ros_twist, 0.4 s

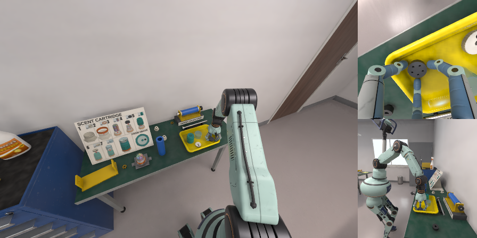R 440 -340 21, 0 0 -100, 88 47 0, 47, tips 0 -32 146, 27 16 146, -27 16 147. Base. Camera 46 170 776, 64 -35 -68, -48 -88 0

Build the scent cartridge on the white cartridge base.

twist: {linear: {x: 0.000, y: 0.000, z: -0.008}, angular: {x: 0.00, y: 0.00, z: 0.00}}
gripper: {position: 0.023}
thumb: {thumb_x: 0.000, thumb_y: 0.032, thumb_z: -0.009}
index: {index_x: -0.041, index_y: -0.024, index_z: -0.014}
middle: {middle_x: 0.043, middle_y: -0.024, middle_z: -0.017}
cmd_vel: {linear: {x: 0.000, y: 0.000}, angular: {z: 0.000}}
